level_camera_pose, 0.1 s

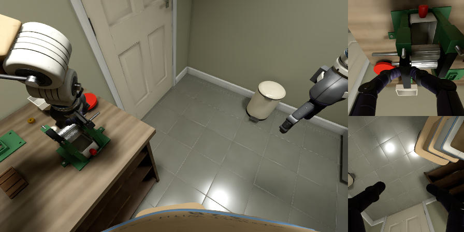R 300 319 220, 0 100 0, -89 0 -46, 69, tips 0 -43 146, 0 42 147. L -315 418 300, -36 89 29, -57 3 -82, 9, tips 0 12 145, 0 -13 146. Base. Camera 575, 0 80 60, 100 0 0
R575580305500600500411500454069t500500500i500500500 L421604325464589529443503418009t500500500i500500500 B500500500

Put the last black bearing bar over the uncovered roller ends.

L421605325464589529443503418000t500473485i500543469
